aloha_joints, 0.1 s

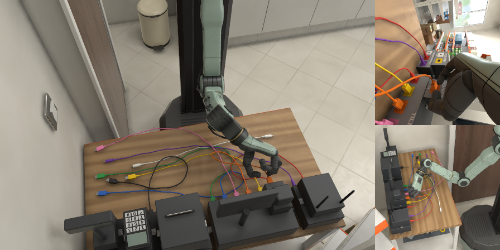R joints 4 29 100 45 -86 -96, 745 104 124, 72 8 -69, -5 100 7, 8, tips 23 37 128, 24 75 131, 8 53 81, -14 50 72. Torso joints 573. Base. Camera 1149 -178 1108, -55 4 -84, 9 100 -2
[0.071, 0.509, 1.746, 0.780, -1.506, -1.679, 0.07, 0.023, 0.037, 0.128, 0.024, 0.075, 0.131, 0.008, 0.053, 0.081, -0.014, 0.050, 0.072, 0.573, 0.000, 0.000, 0.000]

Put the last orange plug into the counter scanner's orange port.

[0.080, 0.484, 1.821, 0.682, -1.513, -1.545, 0.06, 0.022, 0.038, 0.128, 0.024, 0.075, 0.131, 0.008, 0.053, 0.087, -0.013, 0.049, 0.078, 0.573, 0.000, 0.000, 0.000]
